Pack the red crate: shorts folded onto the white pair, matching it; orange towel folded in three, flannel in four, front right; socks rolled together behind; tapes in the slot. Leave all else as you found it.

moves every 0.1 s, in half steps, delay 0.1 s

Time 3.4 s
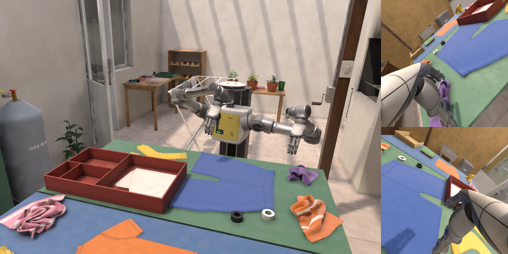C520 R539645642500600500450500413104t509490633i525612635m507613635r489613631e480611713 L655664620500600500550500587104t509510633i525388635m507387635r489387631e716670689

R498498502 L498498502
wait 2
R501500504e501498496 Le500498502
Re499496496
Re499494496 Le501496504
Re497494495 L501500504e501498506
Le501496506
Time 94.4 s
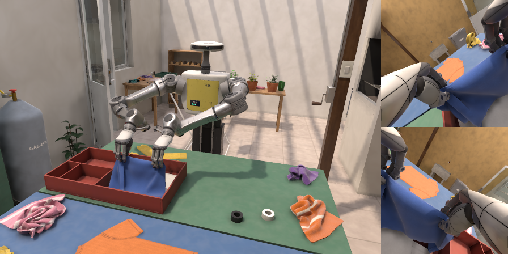C520 R418655557492597475471474408004t517542633i527561636m506563637r489557633e386617672 L462655543492597475528526592003t518453632i524433636m507435636r488440632e559587586

R510510527t504531485e494500511 L510510528t503474487
R510510527t504531485e496504511 L510510527t503474487
R510510527502500500500t504531485e496506511 L512512526502498500500t503474487
R512512526t504531485 L512514526t503474487
R510512527502500500500t504531485 L510512527502500500500t503474487
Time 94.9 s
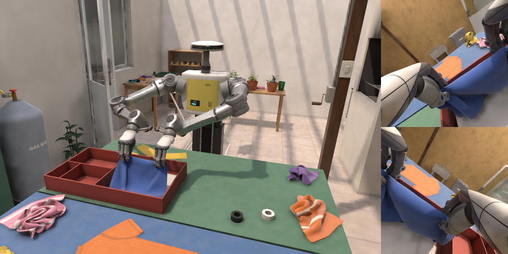C520 R420658564492597476471474408004t517542633i527561636m506563637r489557633e385618676 L464658550492597476528525593003t518453632i524434636m507435636r488440632e561589585

R510514527502500500500t504531485 L510512527t503474487
R509514525504500499500t504531485 L510512527503500497500t503474487
R509512525t504531485 L509514525t503474487e494504501
R509514525502500500500t504531485 L509514525502500500500t503474487e496506501
R509514525502500500500t504531485 L509514525502500500500t503474487e498510500
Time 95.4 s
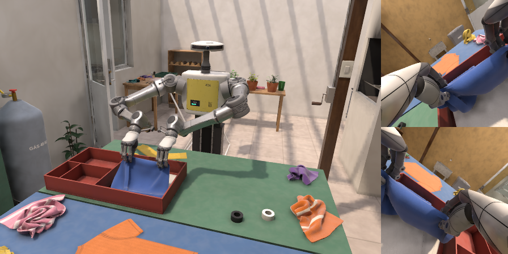C520 R422662570493597478471477407004t517542633i527561636m506563637r489557633e384620681 L466662557494597478528523593003t518454632i524434636m507435636r488440632e561591585

R509514525504500499500t504531485 L511516524504500499500t503474487e498510500
R509516525t504531485 L509516525t503474487
R511516522504500499500t504531485 L509514523502500500500t503474487
R509516523t504531485 L509518523504500499500t503474487
R509516523504500499500t504531485 L509518523504500499500t503474487
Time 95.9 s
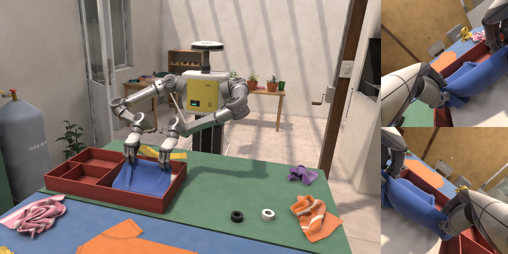C520 R424667576494598480471479407004t517542633i527561636m506563637r489557632e383622684 L468667563494598480528521594003t518454632i524434636m507435636r488440632e562594585

R509518523t504531485 L509516523504500499500t503474487
R509516521504500499500t504531485 L509514521t503474487
R506512517t504531485 L508514517502500500500t503474487
R505510513502500500500t504531485 L505510513502500500500t503474487
R504506509t504531485 L504506509502500500500t503474487
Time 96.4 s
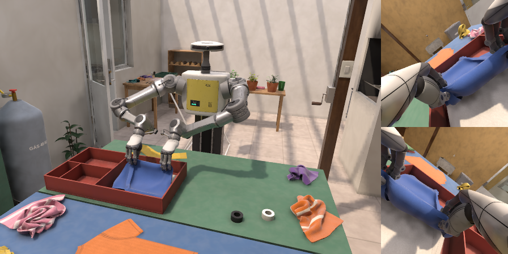C520 R426672582494598483471482406004t517542633i527561636m506563637r489557632e383624687 L469672568495598483529518594003t518454632i524434636m507435636r488440632e562597586

R503502505t504531485 L503502505t503474487
Rt504531485 Lt503474487
Rt504531485 Lt503474487
Rt504531485 Lt503474487
Rt504531485 Lt503474487
R503498503502500500500t504531485 L503500503t503474487
R503500505t504531485 L504502507502500500500t503474487
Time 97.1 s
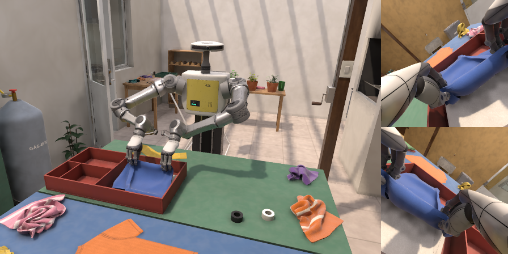C520 R426673582495598483471483406004t517542633i527561636m506563637r489557632e383625687 L469673569495598483529518594003t518454632i524434636m507435636r488440632e562597586

R504504509502500500500t504531485 L504504509t503474487
R504506511502500500500t504531485e500496500 L504506511504500499500t503474487
R505508513504500499500t504531485 L505510513t503474487
R503510516504500499500t504531485 L505512515504500499500t503474487
R504514518504500499500t504531485 L506514517504500499500t503474487
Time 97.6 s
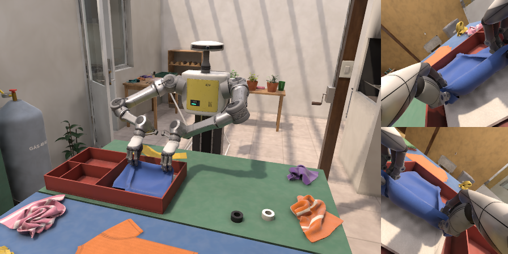C520 R426675585495599486471485405004t517542633i527561636m506563637r489557632e383624688 L470675572496599486529515595003t518454632i524434636m507435636r488440632e562599586

R506514517503500497500t504531485 L506512517504500499500t503474487
R506514517505500497500t504531485 L506512517504500499500t503474487e492502502
R506512517t504531485 L506514517503500497500t503474487e492502502
R506510517504498499500t504531485 L506514517503500497500t503474487
R504512518504500499500t504531485 L506512517506500499500t503474487
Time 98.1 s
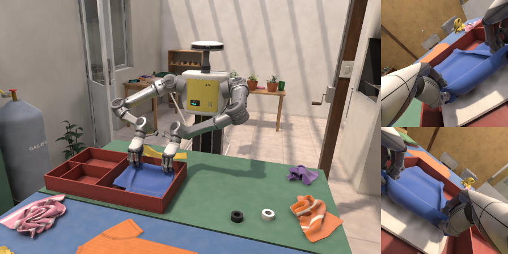C520 R427679589497599489471489405004t517542634i527561636m506563636r489557632e382625690 L471680576497599489529511595003t518454632i524434636m507435636r488440632e561601586

R506512517504500499500t504531485 L506512517t503474487
R506512517504500499500t504531485 L506512517504500499500t503474487
R506512517504500499500t504531485 L506514517504500499500t503474486
R506512517504500499500t504531485 L506512517504500499500t503474486
R505510515504500499500t504531485 L505512515t503473487
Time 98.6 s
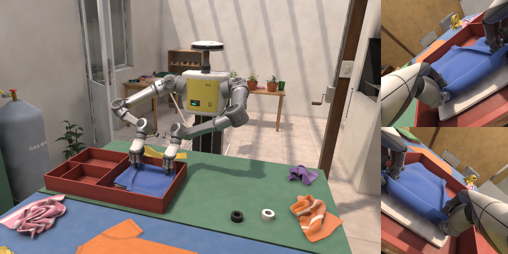C520 R428683593498600493471493405004t517542634i527561636m506563636r489557632e382627693 L471683580498600493529507595003t518454632i524434636m507435636r488440632e561604587

R505508513504500499500t504532485 L505510513502500500500t503473487
R504508511t504532485m500486494 L506508511t503473486
R504506509t504532485 L506506509504500499500t503473486m499512494r500502499
R504504507502500500500t504532485 Lt503473486
Rt504532485r500496499 L503504503t503473486
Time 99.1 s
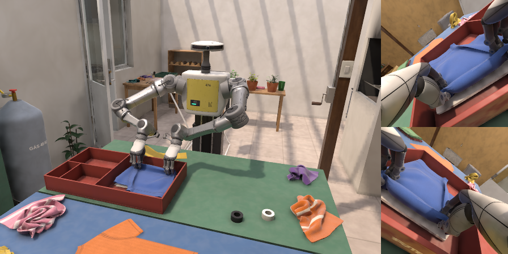C520 R429685596499600494471494404005t517541634i527561636m507563637r489557632e382627694 L472685583498600495530505595004t518455633i524434636m507435636r488440632e562605587

Rt504533485 Lt503472486
Rt504533485 Lt503472486
Rt504533485 Lt503472486
Rt504533484 Lt503472486
Rt504533484 Lt503472486
Rt504533484 Lt503472486
Rt504533484 Lt503472486
Rt504533484 Lt503472486
Rt504533484 Lt503472486
Rt504533484 Lt503472486
Rt504533484 Lt503472486
Rt504533484 Lt503472486
Rt504533484 Lt503472486
Rt504533484 Lt503472486
Rt504533484 Lt503472486
Rt504533484 Lt503472486
R502500502502500500500t504533484 L504502501502498498500t503472486
R502500502506500499500t504533484 L502500502503498497500t503472486
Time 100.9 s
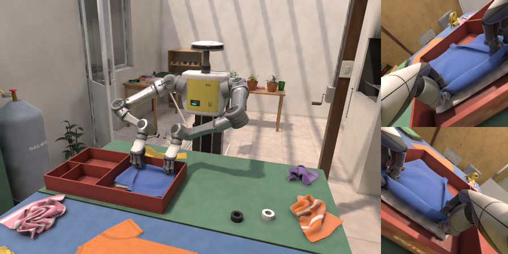C520 R429685596499600495471495404004t517541634i527561636m507562637r489557633e382627693 L472685583499600496529505596004t518455633i524434636m506435636r488441632e561605587

R500498500508500498500t504533484 L502500500506500499500t503472486
R500498500508500498500t504533484 L502500500508500498500t503472486
R502496500510500498500t504533484 L504498499511500496500t503472486e500488498
R500494500512500497500t504533484 L502496500511498496500t503472486
R500494500512500497500t504533484 L502496500510498498500t503472486
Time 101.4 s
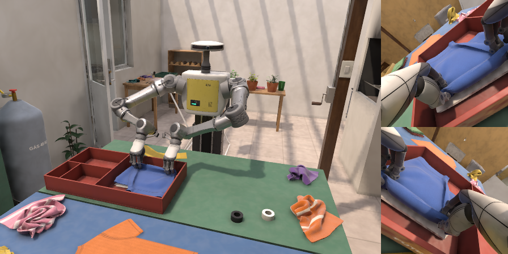C520 R428685596501600503471503404004t517541634i527561636m507562637r489556633e382624690 L472685583501600503529497596004t518455633i524434636m506435636r488441632e561603587

R502494502510500498500t504533484 L502496500510500498500t503472486
R502496502508500498500t504533484 L502496500507500496500t503472486
R502496502t504533484 Lt503472486
Rt504533484 L502498502502500500500t503472486
Rt504533484 Lt503472486
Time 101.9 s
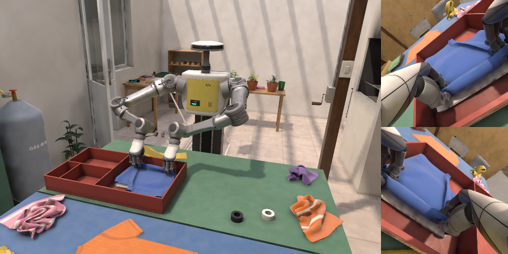C520 R428684596502600508471509405004t517541634i527561636m507562637r489556633e382623688 L472684583503600508529491595004t518455633i524434636m506435636r488441632e561601587

Rt504533484 Lt503472486
Rt504533484 Lt503472486
Rt504532485 L502500502t503473487i498521492
Rt502523490i496487494m499491495r500501499 Lt501482492i499516494m500508496r501499500
Rt500506497i497498498m499498497r500507499 Lt499498499i500506498m500503498r501496500
Rt499496500i498504500m499503499r500508499 Lt498509501i501500499m500499499r500494500
Rt499495500i499504500m500503499r500508499 Lt498509502r500494500
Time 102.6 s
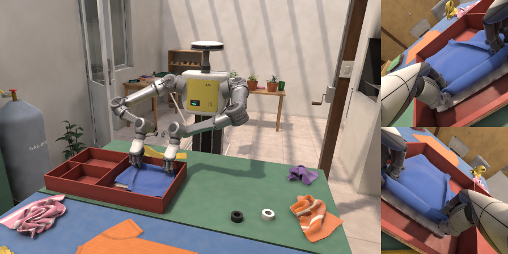C520 R428684596502600508471509405007t517540634i525562635m507563636r489561632e382623688 L472684583503600508529491595007t517458633i525435636m507435636r489438632e561601587

Rt499495501i500504501m500503500 Lt499507501i500499500r500497500
Ri500503500r500502500 Lt499505500i500498500m500498500r500498500
Rt499495500i500504500m500504500r500504500 Lt499508499i500495500m500495500r500495500
Rt499492499i500506500m500506500r500507500 Lt499506499i500494500m500493500r500493500
Rt499492499i500505500r500506500 Lt500503500
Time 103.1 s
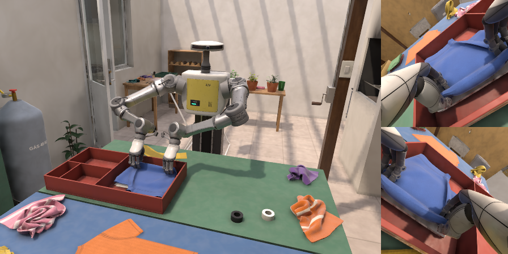C520 R428684596502600509471509405021t515531635i525568635m507569635r489569631e382623688 L472684583503600508529491595023t515471634i525431635m507431635r489430632e561602587

Rt500498500
hold
Rt500501500i500503500m500503500r500502500 Lt500501500i500497500m500498500r500498500
Rt499496500i500506500m500506500r500506500 Lt499505500i500493500m500494500r500494500
Rt499494500i500507500m500507500r500506500 Lt499506500i500493500m500494500r500494500
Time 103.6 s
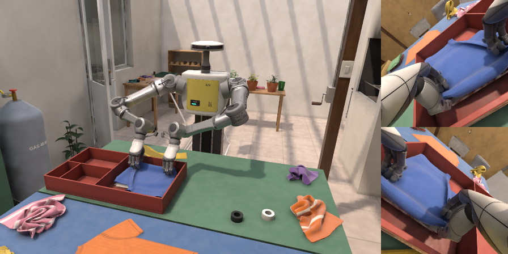C520 R428684596502600509471509405033t515526634i525575635m507575635r489576631e382623688 L472684583503600508529491595033t515474634i525425635m507425635r489424632e561602587

hold
Rt500498500m500502500r500502500
hold
Ri500501500
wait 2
R500492500 L504492501
R500484500 L504484499
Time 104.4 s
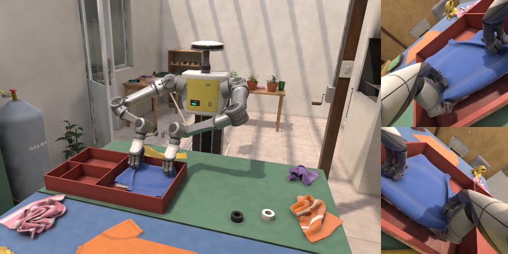C520 R428684596502600509471509405042t514522634i525580635m507580635r489580631e382622688 L472684583503600508529491595041t514478634i525421635m507421635r489420632e562601587

R500476500e494480493 L504476499
R498470500 L504470499e499474496
R498462498i500499500 L506462499
R498458498500500498500 L505458497
R500454500 L503456497
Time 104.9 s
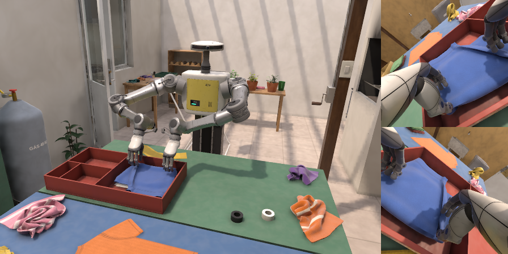C520 R427676596503600508471509405042t514522634i525579635m507580635r489580631e380617688 L473676582503600508529491595041t514478634i525421635m507421635r489420632e563595585

R502454500 L502454500498500500500
R502454500498500502500 L502454500
R502454500497500503500 L502454500496500501500
R502454500494500501500 L500454500495500503500e500472498
R502456502492500502500 L502456502493500504500e500470498
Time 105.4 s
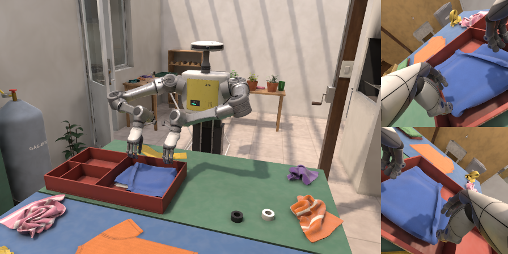C520 R427664595502600506471506405042t514522634i525579635m507580635r489580631e378611687 L472664581501600505529495596041t514478634i525421635m507421635r489420632e564588585

R502460502493500504500 L502460502494500501500
R502464502495500503500 L502466502494500501500
R502476502496500501500 L502476502
R502482500496500501500 L504482501496500501500
R502488502 L502490502
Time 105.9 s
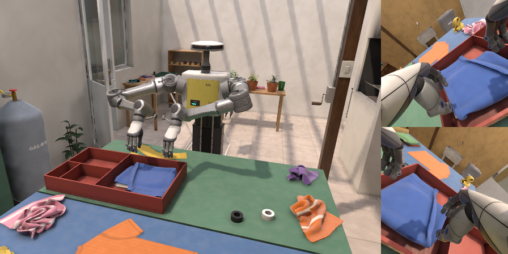C520 R427656595500600500471500404042t514522634i525579635m507580635r489580631e377608688 L473656581500600500529500596041t514478634i525421635m507421635r489420632e565583585

R502494502
hold
L502498502
hold
B502505505
B506514513
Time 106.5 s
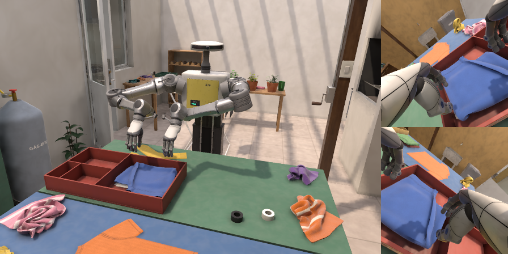C520 R428656594500600500471500404042t514522634i525579635m507580635r489580631e378608687 L473655581500600500528500596041t514478634i525421635m507421635r489420632e566582584

B510524521
B513533530
B516542538
B519550545
B521556550
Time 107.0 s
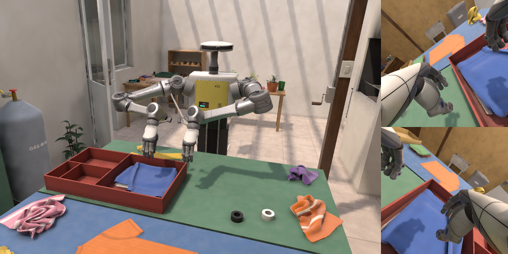C520 R460656570500600500483500401042t514522634i525579635m507580635r489580631e400608656 L507656562500600500516500599041t514478634i525421635m507421635r489420632e599582577

B522560554
B523562557
B524563558
B524563557
B522561555
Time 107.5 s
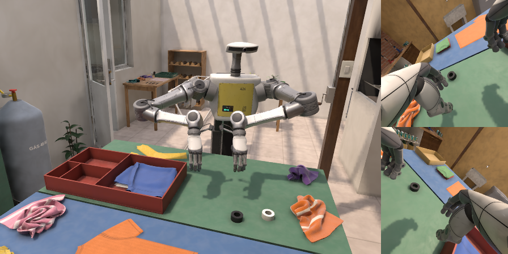C520 R522656538500600500504500400042t514522634i525579635m507580635r489580631e444608611 L570656540500600500496500600041t514478634i525421635m507421635r489420632e656582574

B521557551
B519551546
B517544540
B514535532
B510525524
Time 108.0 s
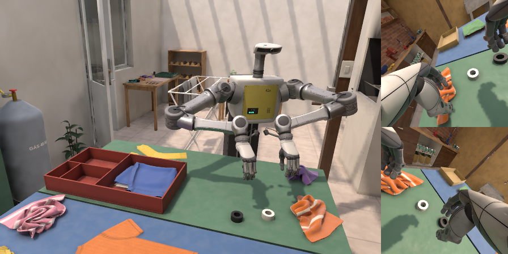C520 R575655524500600500520500402042t514522634i525579635m507580635r489580631e485607582 L621656533500600500480500598041t514478634i525421635m507421635r489420632e699582581

B506515515
hold
hold
hold
hold
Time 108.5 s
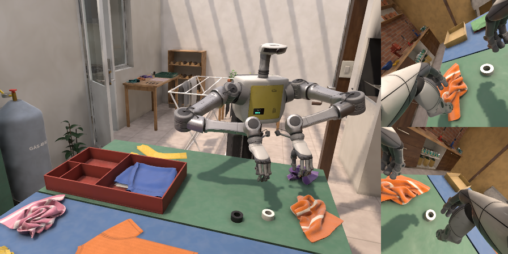C520 R581655522500600500522500403042t514522634i525579635m507580635r489580631e492607578 L628655533500600500477500597041t514478634i525421635m507421635r489420632e706582582

hold
hold
hold
hold
hold
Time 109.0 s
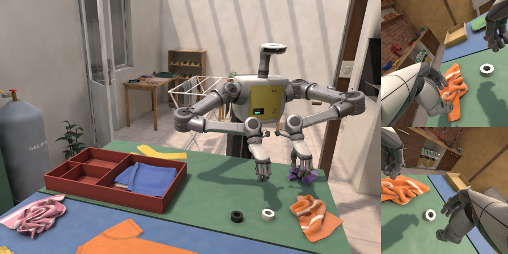C520 R582656522500600500522500403042t514522634i525579635m507580635r489580631e492608578 L628656533500600500477500597041t514478634i525421635m507421635r489420632e706582582

hold
R507500496 L506500499
R514504491500498500500t500501500m500499500r500499500 L511504494500498500500
R519508484500496500500 L518508488500496500500
R522510477500494500500m499500500 L521510485500494500500t500499500i500501500m500501500r500501500
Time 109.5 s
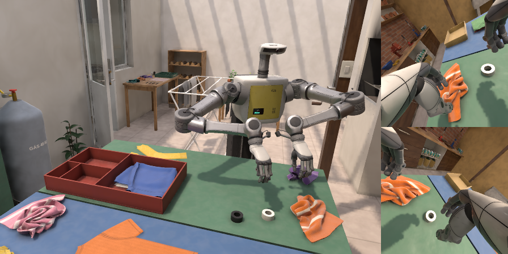C520 R584657520500600500524500403041t514522634i525579635m507579635r489580631e494609577 L630657531500600500476500597041t514478634i525421635m507421635r489420632e707583583

R529512471500494500500i500499500m500499500 L524514480500494500500
R534514466500494500500t500501500r500499500 L528516476500494500500t500499500
R535516464498492500500 L529516475500492500500t500499500
R536516466498492500500t500501500i500499500 L529516475498492500500t500499500m500501500r500501500
R536514466500492500500 L529516475498492500500t500496499i500501500
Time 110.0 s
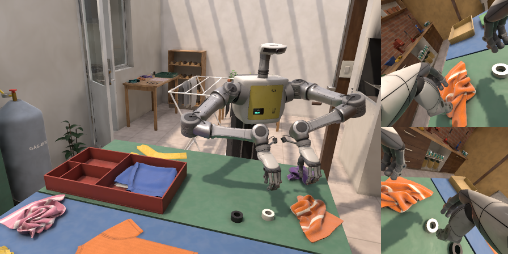C520 R592661510500600501530501405039t514523634i525578635m507578635r489579631e503613571 L637661525500600501469499595039t514477634i525422635m507422635r489421632e709587583

R536514466500492500500t500501500i500499500m500499500r500499500 L531516475500492500500t501492499i500503500m500502500e502508502
R535516464498492500500 L531516475500492500500t500501500i500499500m500499500e502508502
R535516464498494498500t500501500i500499500m500499500r500499500 L529514475500494500500t500498500i500501500m500501500r500501500e502510502
R535514464498494498500 L529514475498492500500t499503500e500514500
R536514466498492500500t500501500i500499500m500499500r500499500 L529514475498492500500t500501500i500501500r500501500
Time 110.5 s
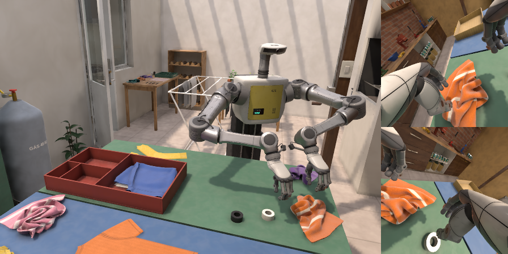C520 R602666500500600501537501407037t514524634i525577635m507577635r489577631e513615565 L645666517500600501463499593034t515473634i525423635m507423635r489423632e710589584

R534516466500492500500 L528516478500494502500t500499500m500499500
R533514464500492500500t500501500i500499500m500499500r500499500 L530516477500494500500t500494499i500502500m500501500r500501500
R536516466498494500500t500501500e547502482 L529516475498492500500t500501500i500499500m500499500
R535514464498494498500t500501500i500499500m500499500r500499500 L528516476498492500500t500498500i500502500m500502500r500501500
R535514464498492498500t500501500 L529516475500492500500t499503501i500500501m500501500
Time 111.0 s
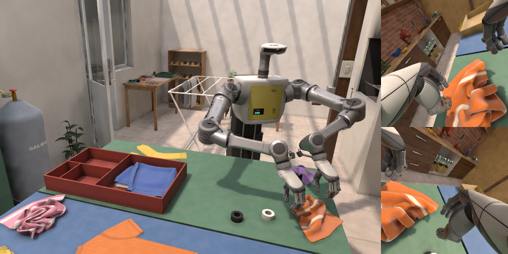C520 R611671490499600502543502410034t514525634i525575635m507576635r489576631e525616561 L652671510499600501457499590033t515472633i525424635m507423635r489424632e710592584

R533516464498492500500t500501500i500499500m500499500r500499500 L529516475500492500500t500499500i500501500m500500501r500501500
R536514466498492500500t500501500 L528516476500492500500t500493499i500504499m500502500
R536514466500494500500t500501500i500499500m500499500r500499500 L528516476498492500500t500500501i500501500m500501500r500501500
R533514464498494500500t500501500 L529516475498492500500t500499500i500501500e489512496
R534516466498492498500t500501500m500499500 L530514477500494500500t499504500m500501500
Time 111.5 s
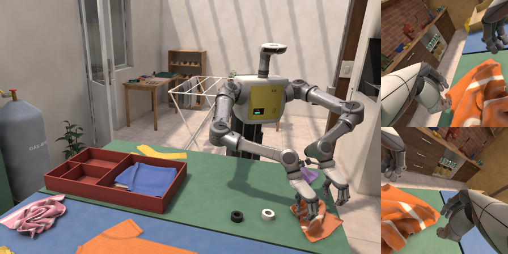C520 R620676479499600502550502413032t515526634i525574635m506574635r489575631e539617557 L660676502499600502450498587029t515471634i525426635m506425635r489425631e709596584

R530512469498494498500 L526512478500494500500t500502500
R523510475498496500500 L521510483498494500500
R519508482498496500500 L516508488498496500500
R514502489 L510504492
R507500496 L505500497500498500500
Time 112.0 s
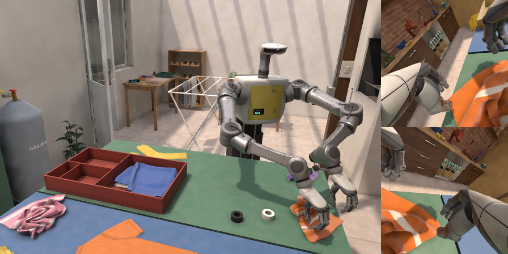C520 R626679473499600502554502416031t515527634i525574635m506574635r489575631e550617555 L665679497499600502447498585030t515473634i525427635m506426635r489425631e708598584

R500498500500500500500
R498498502
hold
L500500502
R500502502 L500504502
R500508502 L500508502
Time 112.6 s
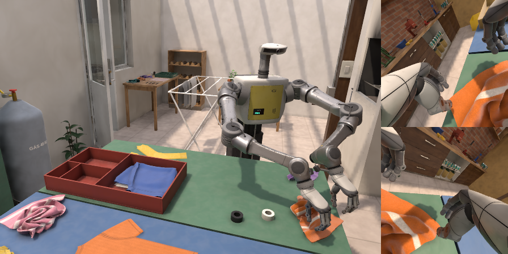C520 R627679472499600502554502416031t515527634i525574635m506574635r489575631e551617555 L665679497499600502446498584030t515473634i525427635m506426635r489425631e707599584

R500512502 L500512502500498498500
R502516502500502500500 L500516502
R502522502 L500522500500498500500
R502526500498504500500 L502526500498496500500
R502526500 L500526500498496500500
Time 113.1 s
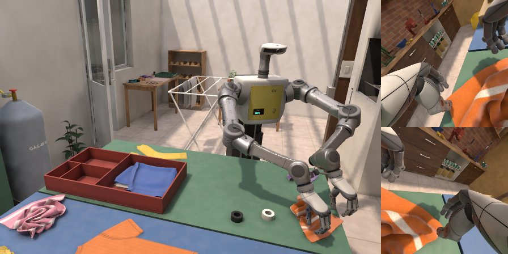C520 R627684472499600502553502415031t515527634i525574635m506574635r489575631e553620556 L665684497499600502445498583030t515473634i525427635m506426635r489425631e705603584

R504526499500504500500 L500526500
R502522500 L500522500500498500500e481516498
R502518502 L500518500500496500500e481512498
R500514502498502498500 L500512500
R500508502 L502510502
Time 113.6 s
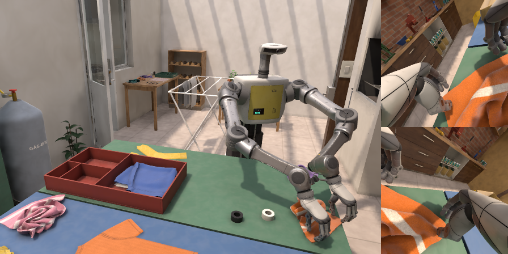C520 R628691471499600502551502414031t515527634i525574635m506574635r489575631e557623557 L665691496499600502442498582030t515473634i525427635m506426635r489425631e702607583

R500502502
hold
R499498504 L499498504
hold
hold
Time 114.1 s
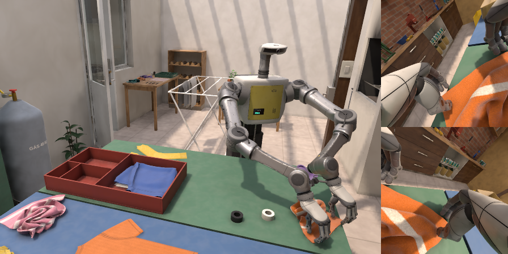C520 R628692470500600501550501413031t515527634i525574635m506574635r489575631e557624558 L666692496499600502442498581030t515473634i525427635m506426635r489425631e702607584

hold
L500500502
R499502504 L500502502
R499504504 L500502502
R501504504 L500502502
R500502502 L501504504
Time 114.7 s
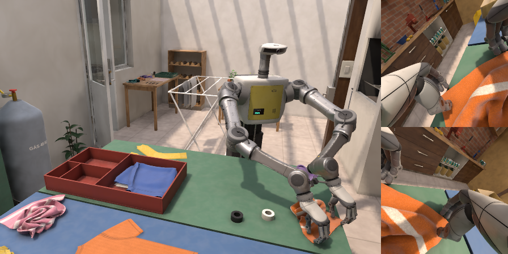C520 R628693470500600501550501413031t515527634i525574635m506574635r489575631e558624558 L666693496499600502442498581030t515473634i525427635m506426635r489425631e702608584

R501502504 L501504504
R501502504500500502500 L500504502
R501504504 L498502502
R499504504500502500500 L500504502
R499504504 L500504502
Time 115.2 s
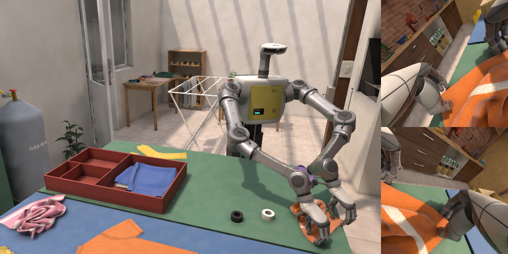C520 R628694470499600501550502413031t515527634i525574635m506574635r489575631e559625558 L666694496499600502442498581030t515472634i525427635m506426635r489425631e701609584

R499506504 L500504502
R500498502 L500498502
L500498502
hold
R499498504
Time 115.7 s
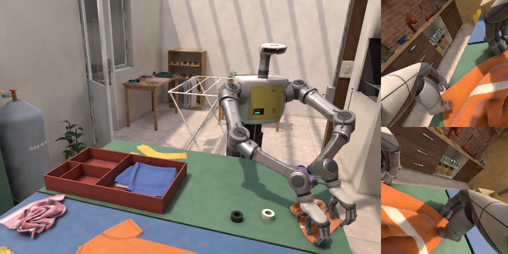C520 R628694470499600502549502413031t515527634i525574635m506574635r489575631e559625558 L666694496499600502442498581030t515473634i525427635m506426635r489425631e701609584

Rt500501499
hold
hold
R499500504t500499500 L501502504
Rt500503500i500498500m500499500r500496500
Rt500507499i500496499m500498499r500494500
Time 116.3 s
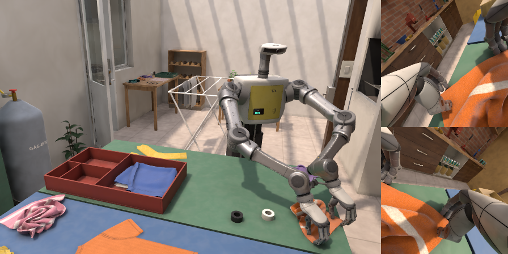C520 R628694471499600501549502413029t515528634i525574635m506574635r489574631e559625558 L666694496499600502442498581030t515472634i525427635m506426635r489425631e701609584

R500502502t500508499i500496499 L500504502
Rt500505499m500498500r500497500
Rt499501500
Rt499498501i500500501r500499500
Ri500501501r500499500
Rr500498500
Ri500499500m500499500r500498500
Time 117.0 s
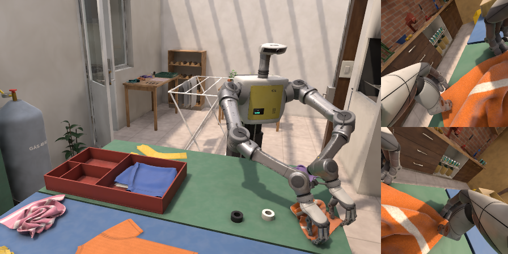C520 R628694470499600501549502413020t516534633i525570635m506570635r489566631e560625558 L666695496499600502442498581030t515472634i525427635m506426635r489425631e701609584

Ri500499500r500498500 Lm500501500r500501500
Rr500500501 Lt500499500r500504500
Rt499497500i500501500m500501500r500503500 Lt501490498i500505499m500502499r500506500
R499502504t499497501m500501501r500505500 Lt502481495i499509498m500505498
Rt500498501i500499500m500500501r500502500 Lt502476493i499512497m500506498
Ri500499500r500499500 Lt502477491i499513496m500508498r500502500
Rt500507499i500495499m500498499r500496500 L500502502t500486495r500503500
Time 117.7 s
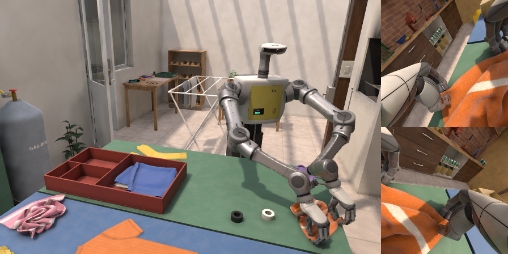C520 R628695470499600501549502413021t516533634i525570635m506571636r489569632e559625558 L666695496499600502442498581003t518454629i524436633m506432633r489431631e701610584

Rt501513496i499492498m500496498r500496500 Lt499491497i499507498m500504500r500504500
Rt501513496r500497500 Lt499495499i499505499m500502500
Rt500506499i500497500r500498500 Lt499499500i499504499m500502500r500503500
Rt499499501i500500501m500499501 L500502502t498503501i500502500m500500501
R500500502t499497502i500501501m500500501r500498500 Lt498505502i500501501r500502500
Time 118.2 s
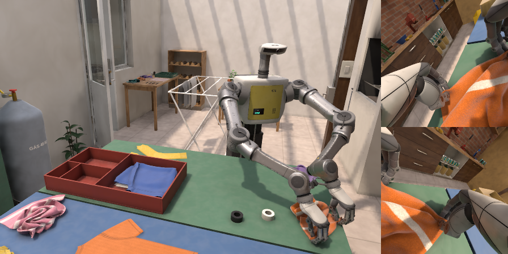C520 R628695471499600501549502413006t518543632i524563634m506567634r489564632e559625558 L666695496499600501442498581002t518454630i524436634m507435634r489437631e701610584

Rt499496501r500498500 Lt498506503i500500501m500499501
R499502504t499496501m500499500r500497500 Lt498506503i500499501r500501500
Rt499496501 Lr500501500
Rr500499500 Lt499506502r500502500
Rt499494503i501501501m500500501r500503500 Lt499505501m500501500
Rt499494502i501502500r500503500 Lt499500500i500503499m500502499
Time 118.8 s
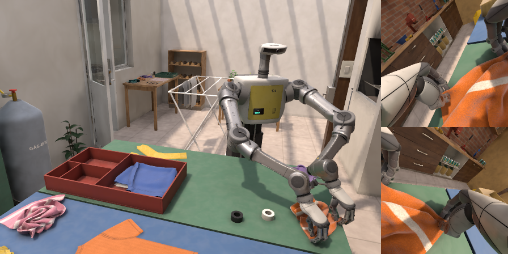C520 R628695471499600501549502413007t517542632i524564635m506566635r489561632e559625558 L666695496499600501442498581005t518456632i524436635m507435635r489439632e701610584

R498504502t499501500i500497499m500499500r500499500 Lt500495498i500505498m500504499
R498504502t500510496i499491497m500495498r500496500 Lt500491497i499507498m500504499
Rt501515495i498489497m500494498 Lt500490497i499507498
Rt502522490i498487495m500492497 Lt501481492i498512496m499506498
Rt502524489i498486494 Lt502477489i498515494m499507497r500501500
